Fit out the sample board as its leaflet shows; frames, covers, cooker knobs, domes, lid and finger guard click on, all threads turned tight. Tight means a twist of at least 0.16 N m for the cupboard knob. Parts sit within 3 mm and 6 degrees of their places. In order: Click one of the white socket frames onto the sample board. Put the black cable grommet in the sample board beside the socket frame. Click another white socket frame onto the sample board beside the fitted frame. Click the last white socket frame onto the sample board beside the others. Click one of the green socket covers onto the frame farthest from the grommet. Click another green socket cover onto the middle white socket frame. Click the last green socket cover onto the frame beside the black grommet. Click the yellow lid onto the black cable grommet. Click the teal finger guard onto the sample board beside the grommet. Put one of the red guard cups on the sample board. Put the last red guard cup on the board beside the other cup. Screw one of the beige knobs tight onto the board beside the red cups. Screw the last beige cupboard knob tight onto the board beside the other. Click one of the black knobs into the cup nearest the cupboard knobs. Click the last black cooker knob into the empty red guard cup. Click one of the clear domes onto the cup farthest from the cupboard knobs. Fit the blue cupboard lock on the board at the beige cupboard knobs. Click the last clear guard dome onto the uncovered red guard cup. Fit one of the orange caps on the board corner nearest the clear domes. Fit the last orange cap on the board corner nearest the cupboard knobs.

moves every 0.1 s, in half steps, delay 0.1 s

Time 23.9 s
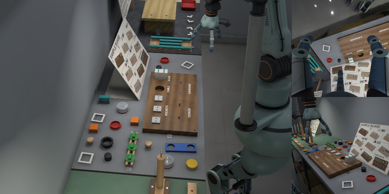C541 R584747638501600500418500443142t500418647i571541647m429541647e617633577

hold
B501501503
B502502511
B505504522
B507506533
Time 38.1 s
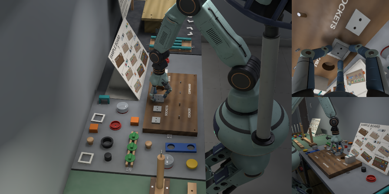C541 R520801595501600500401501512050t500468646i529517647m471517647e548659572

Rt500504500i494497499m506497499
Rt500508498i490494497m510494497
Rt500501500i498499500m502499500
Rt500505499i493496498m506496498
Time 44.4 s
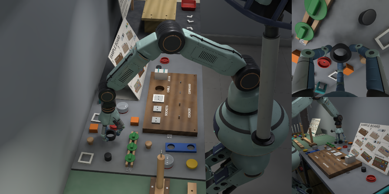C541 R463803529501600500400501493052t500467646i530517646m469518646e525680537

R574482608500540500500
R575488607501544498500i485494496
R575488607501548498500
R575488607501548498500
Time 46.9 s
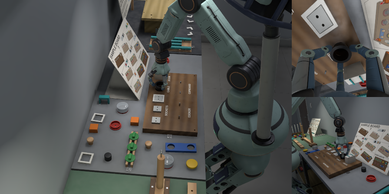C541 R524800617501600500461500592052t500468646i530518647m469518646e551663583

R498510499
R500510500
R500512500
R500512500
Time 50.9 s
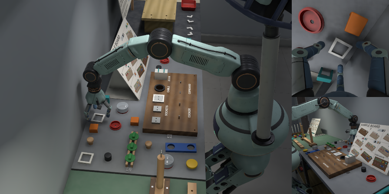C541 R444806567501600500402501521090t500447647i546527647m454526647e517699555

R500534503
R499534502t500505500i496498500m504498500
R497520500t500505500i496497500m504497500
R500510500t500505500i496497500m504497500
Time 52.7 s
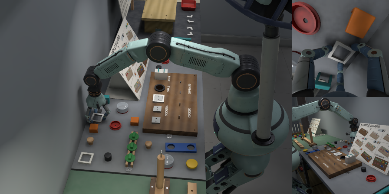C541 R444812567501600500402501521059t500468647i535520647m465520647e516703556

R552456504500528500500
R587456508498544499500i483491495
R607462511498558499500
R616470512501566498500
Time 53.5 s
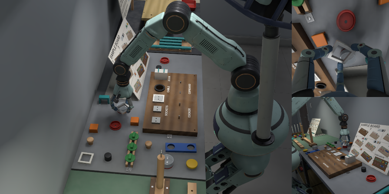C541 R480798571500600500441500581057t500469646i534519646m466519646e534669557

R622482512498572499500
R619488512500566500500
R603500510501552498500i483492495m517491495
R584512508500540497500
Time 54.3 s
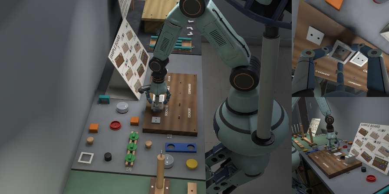C541 R519799574501600499511500599057t500469646i534520646m466519646e548656561

hold
R500502500
hold
R500500500500502500500
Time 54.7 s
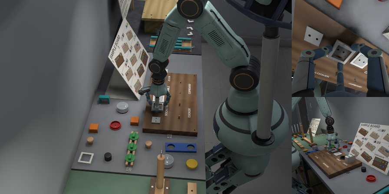C541 R519800574501600499511500599057t500469646i534520646m466519646e547657561

hold
Ri483493496m518492495
R498502499
R498504496502500501500
R498506496
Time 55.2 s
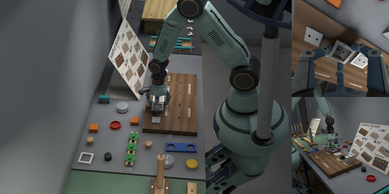C541 R519801574501600499512500599057t500469646i534520646m466520646e546657561

R500508497
R500510500
R500512500
R500512500i482493495m518491495
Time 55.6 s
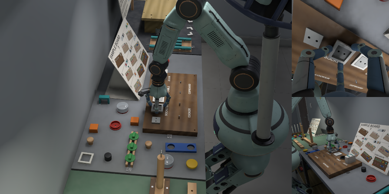C541 R518802574501600500512500599057t500469646i535520646m466520646e545658561

R500510500
R500510500
R500508500
R500498500
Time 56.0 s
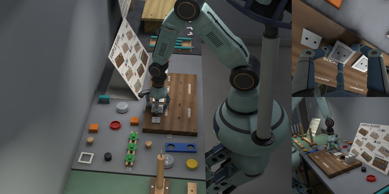C541 R518804574501600500512500599057t500469646i534520646m466520646e544659562

hold
R500502500
hold
hold
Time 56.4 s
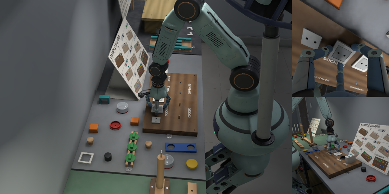C541 R518804574501600500512500599057t500469646i534520646m466520646e544659562

hold
Rt500506498i489495497m512495497
R500500500t500501500i498499500m502499500
Rt500498500i501501500m499501500
R500498500t500496500i503502500m497502500
R500488500t500490500i505503500m495503500
R499478502t500490500i505503500m495503500
R501484506i502501500m498501500
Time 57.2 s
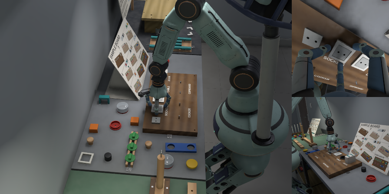C541 R518802574501600500512500599069t500462646i538523646m461522646e545659561

R502494511i498499500m502499500
R501500508i498498500
hold
R500500500
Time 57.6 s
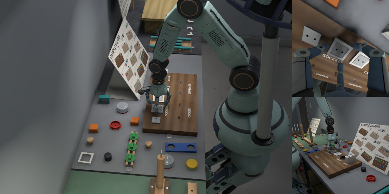C541 R519801575501600500512500599072t500457646i538522646m462522646e547657562

hold
Rt500505500i495497500m505497500
Rt500511500i490494500m510494500
Rt500511500i490494500m510494500
Rt500504500i496498500m503498500
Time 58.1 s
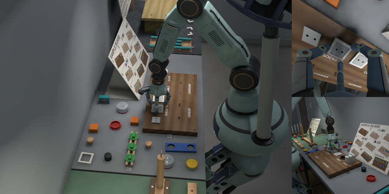C541 R519801575501600500512500599062t500462646i534520646m466520647e546657562

Rt500503500i495497499m506497499
Rt500503500i496498500m504498500
Ri496497499m505497499
Rt500508498i490494497m510494497
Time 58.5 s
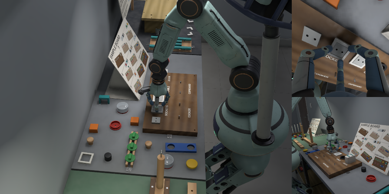C541 R519801575501600500512500599045t500469646i526515646m474515646e546657562

Rt500501500i498499500m502499500
Rt500505499i493496498m507496498
Rt500498502i504503502m495503502
R500506500t500498501
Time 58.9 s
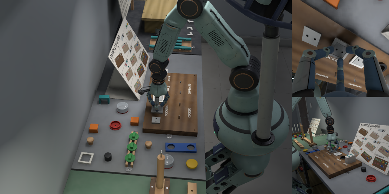C541 R519801575501600500512500599032t500474645i520512645m480511645e546657562

R500510500i505503502
R500512500
R500516500
R500520500
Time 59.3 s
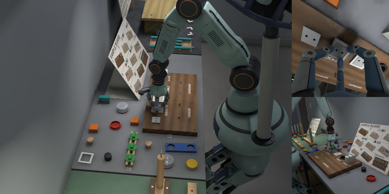C541 R519802575501600500512500599039t500472646i524514646m476514646e546658562

R500520500i502501501
Rt500498501i501500501
Rt500502500i497498500m503498500
R500506500t500506499i492495498m508496498
R500496500t500507498i490494497m510495497
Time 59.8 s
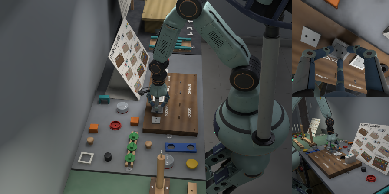C541 R519802575500600500512500599039t500472646i524514645m476514645e545658562

R500494500t500503499i494497498m506497498
R500494500t500494502i506504502m494503502
hold
hold
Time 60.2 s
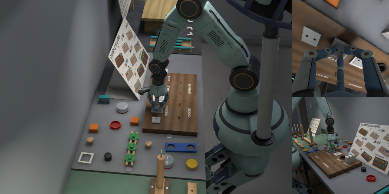C541 R519801575501600500512500599028t500476645i518511644m482511644e546657562

hold
R492482494500496500500t500498500i503501500m497502500
R480464483500490500500t500486500i513507500m487508500
R454464458500478500500t500477500i521512500m480512500
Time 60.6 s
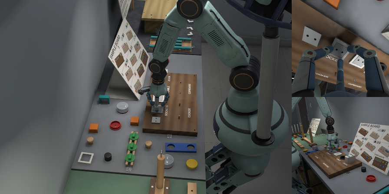C541 R518800575501600500511500599043t500471647i525515646m475514646e547656561

R426478432500468500500t500480500
R407490420500460500500m489506500
R402500414498452499500
R402504414498448499500i501501500
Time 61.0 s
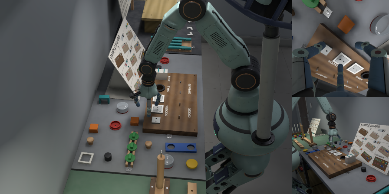C541 R506794565501600501493499600084t500449647i544525647m457525647e546656553

R402504414499446502500
R404504415499444502500
R404506415497442500500
R404506415497442500500
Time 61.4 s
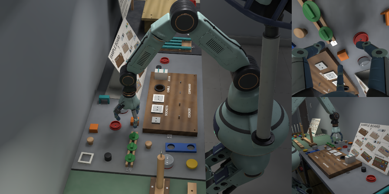C541 R483795544501600501450500587089t500447647i546527647m454526647e536665544

R405506416499442502500
R404506415499444502500
R404506415499446502500
R405508416499450502500
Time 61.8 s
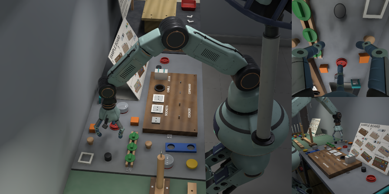C541 R464796528502600501421501562089t500447647i546527647m454526647e526678535

R406512419499454502500
R415522426499462502500
R430532440499472502500
R458536466498482503500
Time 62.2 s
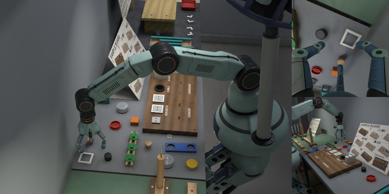C541 R444798510502600501404502529089t500447647i546527647m454526647e518701525

R482536484498490503500
R495522496
R497512500
hold
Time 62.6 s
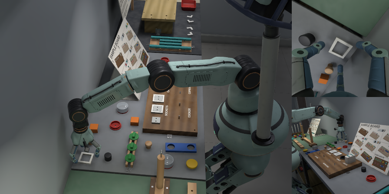C541 R436806503501600500402501517089t500447647i546527647m454526647e515715522

hold
hold
R500516503t500505500i496497500m504498500
R500532503502500501500
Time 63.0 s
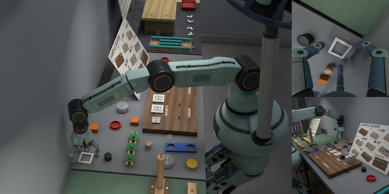C541 R436806503501600500402501518089t500447647i546527647m454526647e515716522

R499532502t500505500i496497500m504498500
R500520500t500505500i496498500m504498500
R500510500t500505500i496498500m504498500
R500504500t500505500i496498500m504498500
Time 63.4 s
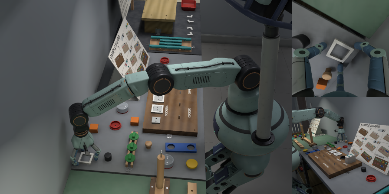C541 R436812503500600501402500517079t500453647i541524647m458524647e515719522

Rt500505500i496498500m504497500
Rt500505500i496498500m504497500
Rt500505500i496498500m504498500
Rt500505500i496498500m504498500
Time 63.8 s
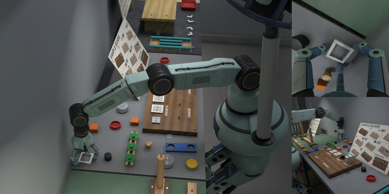C541 R436812503500600501402500517069t500460647i538522646m462522647e515720522

Rt500505500i496498500m504498500
Rt500501500i499500500m501500500
Rt500505499i494496499m506496499
Rt500510497i487492497m513492497
Rt500514496i482489495m518489495
Ri483490495m517490495
R502500501500502500500m517491495
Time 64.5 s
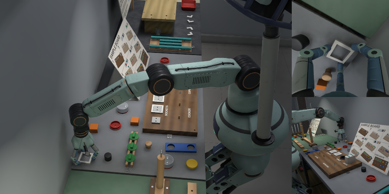C541 R436812503500600501402500517060t500465646i535520646m466519646e515720522

R509484504500506500500
R519464512500510500500
R543456530500522500500i483491495
R572460547498534499500
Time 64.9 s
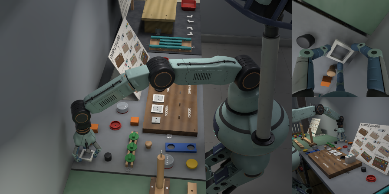C541 R439808505500600501403500524060t500465646i535519646m466519646e516712523

R593466560498544499500
R602474567501554498500
R608480569501560498500
R608482569500562497500
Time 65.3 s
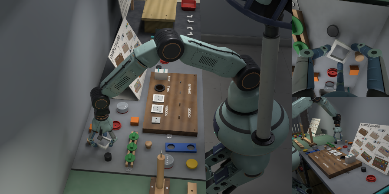C541 R459801518500600501417499556060t500465646i535519646m466519646e523685530

R608482569500564497500
R609482572500566497500
R610482570500566497500
R608484569501564498500
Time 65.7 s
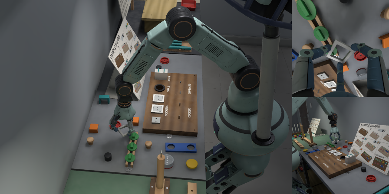C541 R483797533500600500453500588060t500465646i535519646m466519646e534667538

R610486570502560497500
R607488571500556497500
R597498563500546497500i483492495
R585512554501536498500
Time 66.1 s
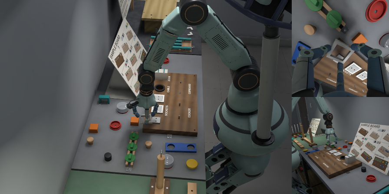C541 R504794547500600500491500600060t500465646i535519646m466519646e546655546

R555524537501524498500
R524530518501512498500
R506526505501504498500
R502516501501502498500
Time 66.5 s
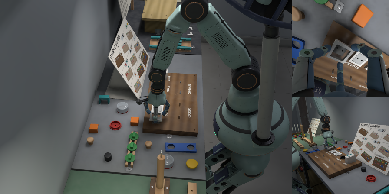C541 R516799555501600500511500599060t500465646i534520646m466519646e547654550

R500506500
hold
R500502500
hold
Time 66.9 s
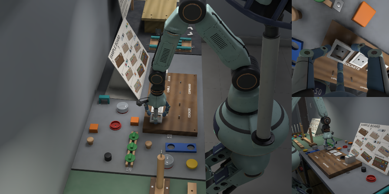C541 R516800555501600500511500599060t500465646i534520646m466519646e545656550

hold
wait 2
R498504499
R497508498500498500500i483492495m518492495
R498510499
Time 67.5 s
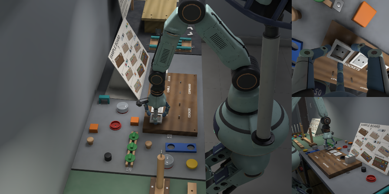C541 R516801555501600500511500599060t500465646i534520646m466519646e545656550

R501510498
R501510498
R500512500
R500512500
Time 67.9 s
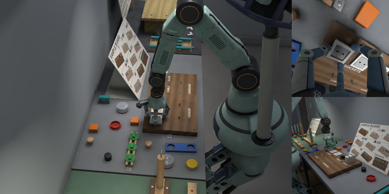C541 R516803554501600500510500599060t500465646i534520646m466520646e543658551

R500510500
R500500500
hold
hold
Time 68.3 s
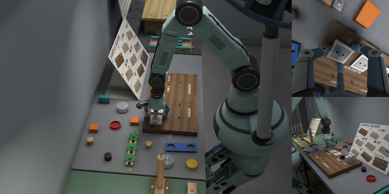C541 R516804554501600500510500599060t500465646i534520646m466520646e542659551

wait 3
Rt500508498i487495497m513495497
R500500500499502502500t500502499i496498499m504498499
Rt500499500i501501500m499501500
R499498502t500497500i503501500m497501500
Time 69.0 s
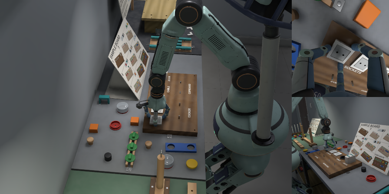C541 R516804554500600500511500599062t500465646i535520646m465520646e542659551

R500488503t500495500i504502500m496502500
R501478506t500496500
R502484504t500495500i500501500m499501500
R499494502500498500500i499500500
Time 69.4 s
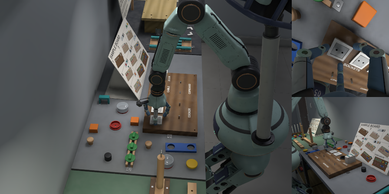C541 R516801555500600500511500599070t500460646i539522646m462522646e545657551

Rm501500500
hold
Rt500506500i495497500m505497500
Rt500511500i490494500m510494500
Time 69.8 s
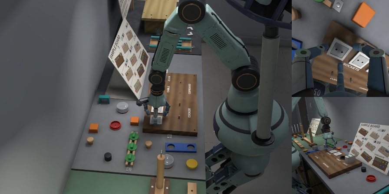C541 R516801555500600500510500599071t500457646i538522646m462522646e545656551

Rt500512500m510494500
Rt500503500m506496500
Rt500503499i496497499m505497499
Rt500503500i497498500m503498500
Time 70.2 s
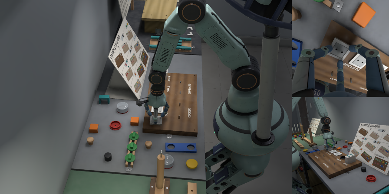C541 R516801555500600500510500599049t500468646i529517646m471516646e545656551

Rt500501500i499499500m502499500
Rt500506499i493496498m507496498
Rt500501500i499499500m502499500
Rt500506499i493496499m507496498
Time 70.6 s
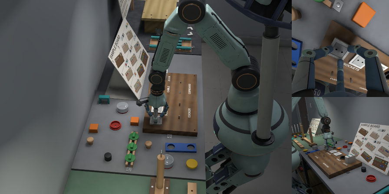C541 R516801555500600500510500599039t500472646i524514645m477513645e545656551

Rt500500501i500500501m500500501
R500506500t500498501i502501501m497502501
R500512500
R500514500
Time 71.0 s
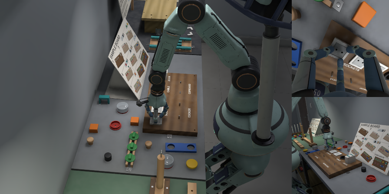C541 R516801555500600500510500599036t500473646i523513646m478513646e545657551

R500518500i502501501
R500520500m497502502
R500520500t500498501
Ri503501502
R500518500t500497502m496502503
R500508500t500500501i499499501m500500501
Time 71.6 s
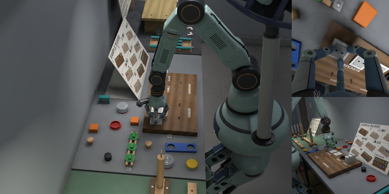C541 R516802555500600500510500599038t500472646i524514645m477514645e544657551

R500496500t500504499i495497499m505497499
R500494500
Rt500498501i503501501m497501501
Rm495503502
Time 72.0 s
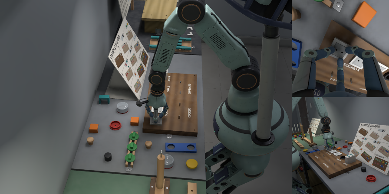C541 R516801555500600500510500599031t500475645i520512645m480512645e545657551

hold
hold
Rt500499500
R500494497t500501500i498500500m501499500
R496478492
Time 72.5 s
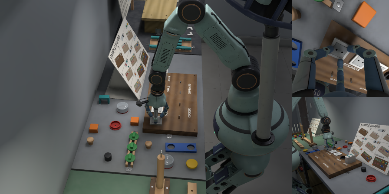C541 R516801555500600500510500599041t500471647i525514647m475514647e545657551

R488464476
R469462442
R453470409
R444480392
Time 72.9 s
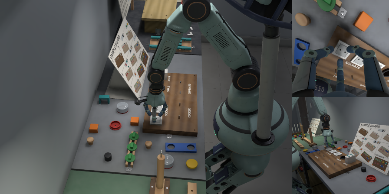C541 R513795549500600500510500599038t500472647i523514647m476513647e549653547

R440488387
R440492387
R440494387
R440498387498500499500
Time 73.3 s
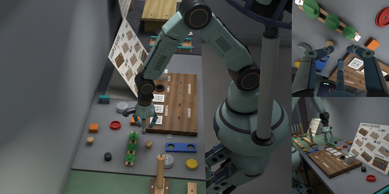C541 R500792525500600501510499599038t500472647i523514647m476513647e546656536

R445504393
R451514405
R461524425
R479532459
